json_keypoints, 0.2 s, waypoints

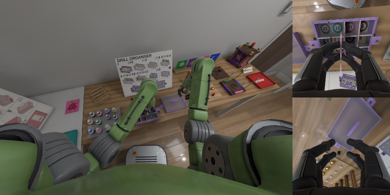R 469 -277 121, 0 0 -100, 61 79 0, 26, tips 18 -21 146, 18 21 147, -18 21 147, -18 -21 147. L 386 -9 82, 5 3 -100, -16 99 2, 0, tips 19 5 145, 18 -7 146, -18 -7 146, -18 6 145. Base. Camera 101 -2 692, 53 -1 -85, -2 -100 0
{"right": {"points": [469.0, -276.9, 241.4, 455.0, -295.4, 121.4, 483.1, -259.1, 121.3], "thumb": [18.4, -21.0, 146.3], "index": [18.4, 21.0, 146.7], "middle": [-18.4, 21.0, 146.7], "ring": [-18.4, -20.9, 146.8]}, "left": {"points": [379.3, -12.7, 201.9, 384.0, 1.3, 82.4, 387.3, -18.5, 81.9], "thumb": [18.7, 5.1, 145.3], "index": [18.4, -7.1, 145.6], "middle": [-18.4, -6.5, 145.7], "ring": [-18.4, 5.7, 145.2]}, "base": [0.0, 0.0, 0.000]}

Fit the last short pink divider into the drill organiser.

{"right": {"points": [468.9, -277.0, 241.4, 454.9, -295.6, 121.4, 483.2, -259.2, 121.4], "thumb": [18.4, -21.4, 147.1], "index": [18.4, 21.5, 146.8], "middle": [-18.4, 21.5, 146.8], "ring": [-18.4, -21.5, 146.9]}, "left": {"points": [368.0, -41.7, 197.5, 370.6, -28.4, 77.8, 375.2, -47.9, 77.4], "thumb": [18.7, -21.1, 127.7], "index": [18.4, 30.8, 117.7], "middle": [-18.4, 31.4, 118.6], "ring": [-18.4, -30.2, 119.4]}, "base": [-0.1, -0.1, 0.000]}
